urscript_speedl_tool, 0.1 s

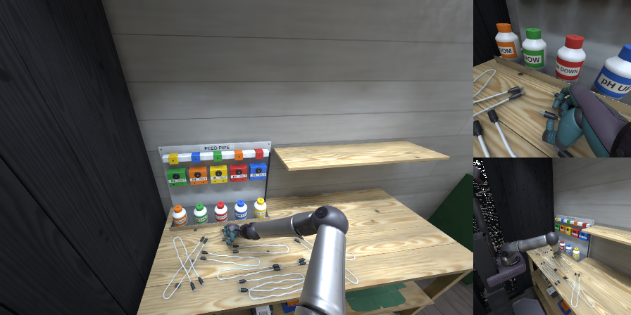R -64 825 565, -51 85 -15, -29 0 96, 13, tips 17 27 106, 18 67 108, 7 43 74, -10 40 66, -21 39 60. Base. Camera 838, 0 47 88, 100 0 0

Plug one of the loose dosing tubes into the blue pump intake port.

speedl(in_tool([0.000, -0.005, 0.006, 0.00, 0.00, 0.00]), a=5)
rq_move(221)
set_thumb([0.000, 0.000, 0.000])
set_index([0.000, 0.000, 0.000])
set_middle([0.000, 0.000, 0.000])
set_ring([0.000, 0.000, 0.000])
set_little([0.000, 0.000, 0.000])
set_base([0.000, 0.000, 0.00])
